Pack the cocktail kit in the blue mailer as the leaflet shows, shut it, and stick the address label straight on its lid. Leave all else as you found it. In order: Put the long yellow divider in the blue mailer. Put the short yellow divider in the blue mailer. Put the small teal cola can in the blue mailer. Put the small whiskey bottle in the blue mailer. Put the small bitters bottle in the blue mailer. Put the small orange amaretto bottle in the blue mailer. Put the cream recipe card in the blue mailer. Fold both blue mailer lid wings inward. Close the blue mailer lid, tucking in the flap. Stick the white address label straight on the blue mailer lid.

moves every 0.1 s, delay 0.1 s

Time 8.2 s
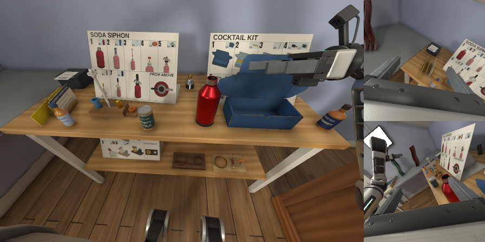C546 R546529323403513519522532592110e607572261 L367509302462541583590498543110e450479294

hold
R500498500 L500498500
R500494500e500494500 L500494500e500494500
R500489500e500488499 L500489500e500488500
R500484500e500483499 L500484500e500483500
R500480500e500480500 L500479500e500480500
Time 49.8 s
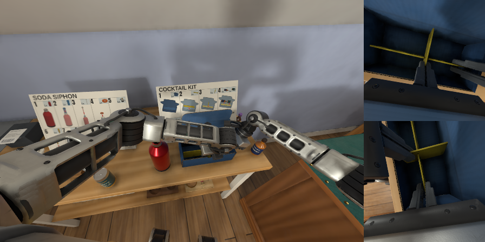C546 R551632330456590494484500599008e603571268 L533631323495595530599500516002e466561304

L500504500
hold
R500500500 L500503500500500500514
hold
hold
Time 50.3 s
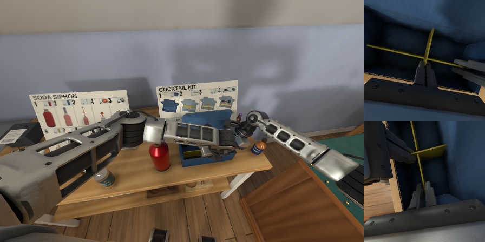C546 R551632330456590494484499599008e603571268 L533632323495595530599500516014e466562304

hold
hold
hold
R500495500 L500495500
R500489500 L500488500
R501481500 L500479499
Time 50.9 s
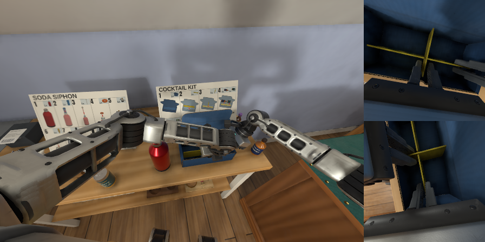C546 R551629329456590494484500599008e604570268 L533630323495595530599500516016e466561304

R504473498 L500471497500501500500
R511464494 L501463491
R517459489499500500500 L500459485499501500540
R519458488499503499500 L495465480496504497540
R518461490499507499500 L487475478492507493540
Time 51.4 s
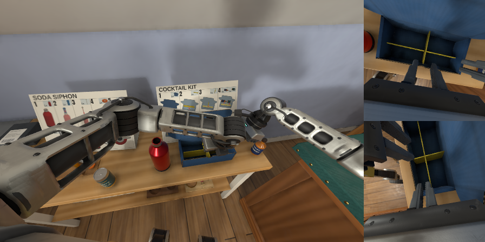C546 R558610326457590494487500599008e612562264 L533611316498596528599498512056e462553308

R515466495499514497500 L478487475487511490520
R513471500499521496500 L472496472484514487500
R511475502500525496500 L468500470484515483500
R511477503500527497500 L467500469485515481500
R510477504501528498500 L467499468487513479500
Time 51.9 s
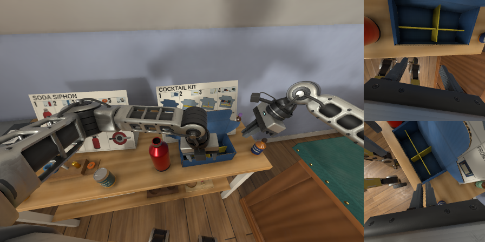C546 R565594325463593510526500597008e620554257 L517607301529596499595472491076e430558306

R510477504502528499500 L467498469489512477500e428506467
R510477503503528500500 L465498472493510476500
R510477504503528501500 L463497477496507475500
R510478504504528502500 L460497481500503475500
R510478504505528502500 L458497487505499476500
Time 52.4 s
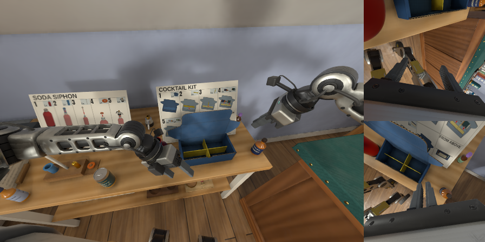C546 R571581327475591532572496569008e624549251 L497605287567573483570431482076e391557280

R510479503505526503500 L458497491510496482500
R509480503505524505500 L459498493513493487500
R508483503506521505500 L461499495514493493500
R507485502506519504500 L463500497514493499500
R507486502505517504500 L465501496514493502500
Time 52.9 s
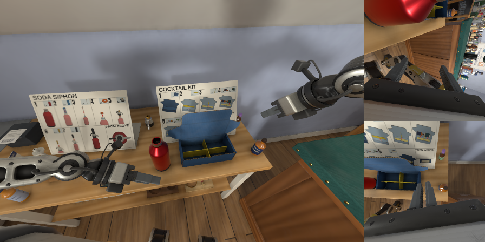C546 R575570328486585551595497531008e626546247 L475604284581558507558423472076e374536253

R506488502504514504500 L459502498515494507500
R504491501503511503500 L451503501517495513500
R502495501502506502500 L447503503517497517500
L445504505516499520500
L445504506513502523500
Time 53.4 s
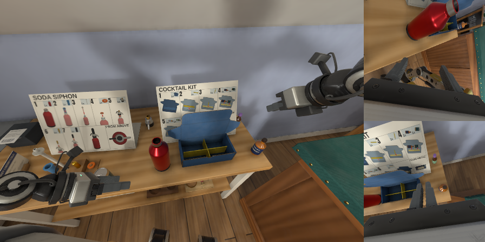C546 R577566329491582557599500515008e627545246 L448606284563571532576451458076e373515237

L445504507511504524500
L447504506509505524500
L449503505507506524500
L461503503505506519500
L474502502503504512500
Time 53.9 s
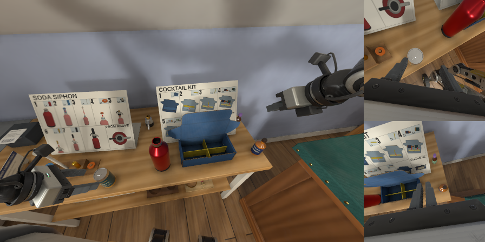C546 R577566329491582557599500515008e627545246 L420607287531586541583496444076e382494247

L486501501502502506500
hold
L499500499500500501500
hold
hold
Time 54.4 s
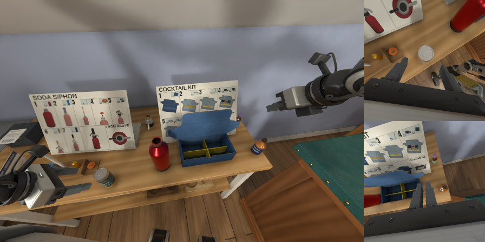C546 R577566329491582557599500515008e627545246 L417607288528586542582501443076e383492249

L500500502500504500500
L501500503500508500500
L501500503500510500500
L499500503499510500500e488522461
L499501504499511500500
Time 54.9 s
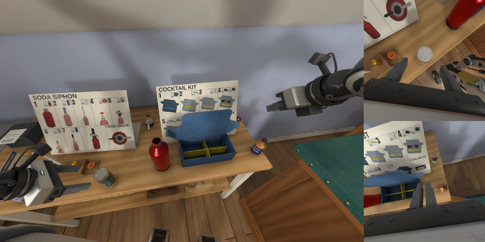C546 R577566329491582557599500515008e627545246 L417608289534587536572500431076e379497238

L500500504500512500500
L500500505500515500500
L500500507500522500500
L500500508500526499500
L499500508500527500500
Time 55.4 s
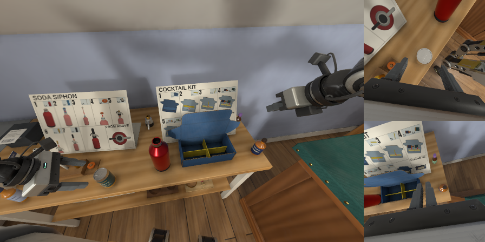C546 R577566329491582557599500515008e627545246 L417608292545586523545500411076e375511230

L498500508500528500500
L498500508500528500500
L497500507500527500500
L497500507500527500500
L497500508500527501500
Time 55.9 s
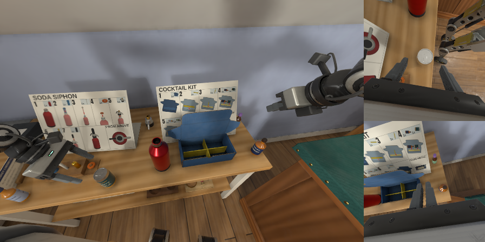C546 R577566329491582557599500515008e627545246 L416608296550586497494500400076e372521240

L497501508500526501500
L497501506500522500500
L498500504500515500500
L499500502500508500500
hold
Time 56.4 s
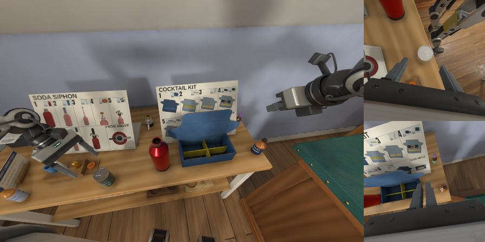C546 R577566329491582557599500515008e627545246 L415608299546586480460500409076e372528248

hold
hold
L504508498
L509517496500501500500
L514526494
L517532492
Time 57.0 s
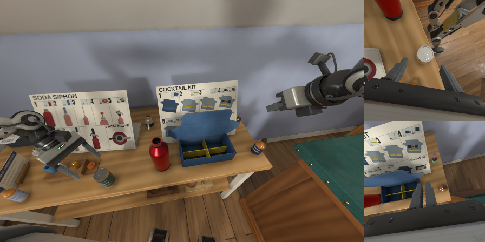C546 R577566329491582557599500515008e627545246 L417613298546587479459500409076e373531250

L515529493
L512522495
L508515497
L504509498
L502504498
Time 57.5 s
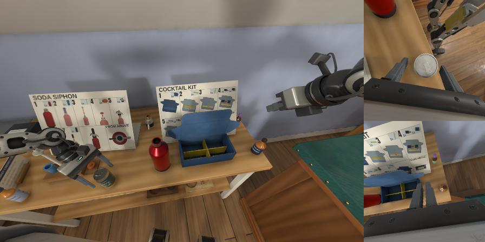C546 R577566329491582557599500515008e627545246 L424626295546586479458500409076e374535254

hold
L500500500
L500500501500500501460
L500500500500500501460
L500500500500500500460
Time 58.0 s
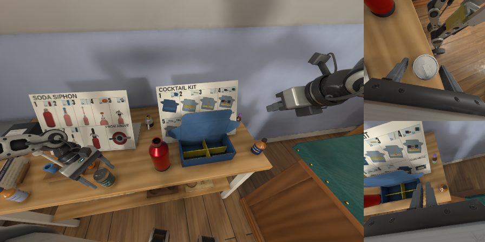C546 R577566329491582557599500515008e627545246 L424626295545587479459500409052e374536254

L500500500500500500490
L500500500500500500490
L500500500500500500490
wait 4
L500494502
L500489505501499501500
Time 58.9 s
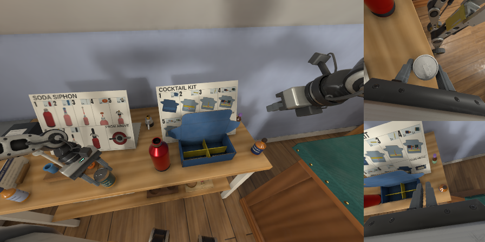C546 R577566329491582557599500515008e627545246 L424626295545587479459500409052e374535254

L501492513502497504500
L501497521502494506500
L502499525502494506500
L502500525502494506500
L502500524503494507500
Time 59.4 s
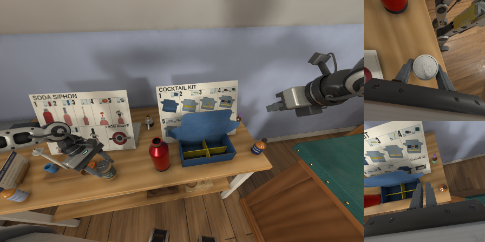C546 R577566329491582557599500515008e627545246 L425623304539591485466499406052e375538258

L502500523503494508500
L503501518503495510500
L504501512504497512500
L506501505504499514500e504503511
L507501500504499516500
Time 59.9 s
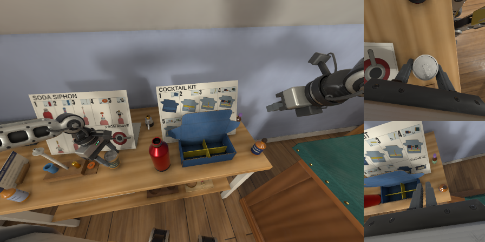C546 R577566329491582557599500515008e627545246 L427624314518598495474500403052e377542264

L507502499505499517500
L508504498504500517500
L508504498504500517500
L508505498504500516500
L510507498503500511500
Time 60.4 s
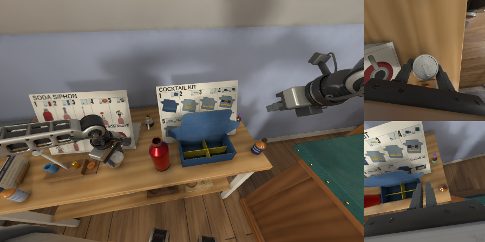C546 R577566329491582557599500515008e627545246 L431626313489599503475500403052e383548273

L513511496
R500500500 L515517495499501494500
L515522495496501486500
L509521497495500484500
L505519498496500485500
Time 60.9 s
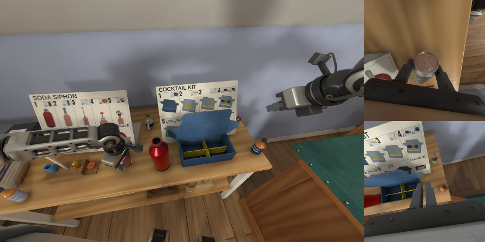C546 R577566329491582557599500515008e627545246 L438634312495600501475500403052e385552275

L502512499498500490500
L500506499499499496532
hold
L499502499499500499500
hold
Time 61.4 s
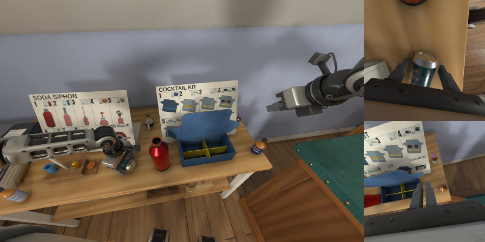C546 R577566329491582557599500515008e627545246 L439637311503600500475500403084e384552273

hold
hold
L500492500
L500483500500500500526
L498473502500498499500
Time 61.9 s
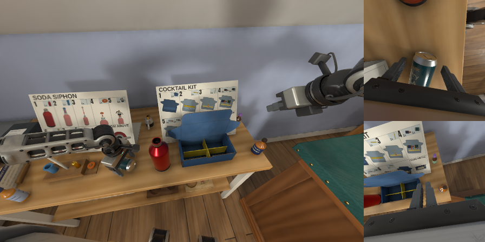C546 R577566329491582557599500515008e627545246 L439632311504600499475500403109e383551272

L494468506500494498500
L487473515499485495500
L480481523499477493500
L479487522500473492500
L483491516501473491500
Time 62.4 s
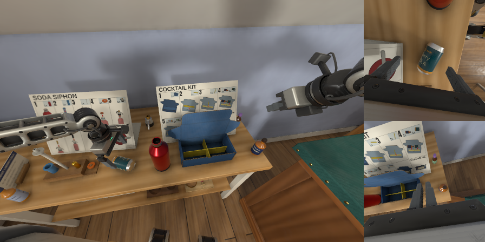C546 R577566329491582557599500515008e627545246 L431620320513599501507501400110e379543267

L488495508502473491500
L491497503503473492500
L494498499504473493500
L495499498504473493500
L496499496505473493500
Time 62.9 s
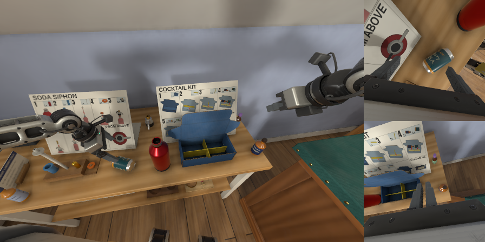C546 R577566329491582557599500515008e627545246 L426618322524596517556501417110e375537258

L498500493506473493500
L502500488506473494500
L505499484506474495500
L509499479506475496500
L513499475506477496500
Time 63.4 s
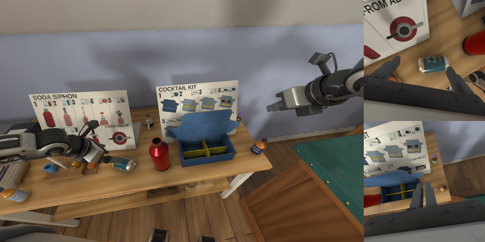C546 R577566329491582557599500515008e627545246 L428618314519590539589501455110e373531250

L512499478506481497500
L509499485505486498500
L505499493502492499500
L502500498
hold
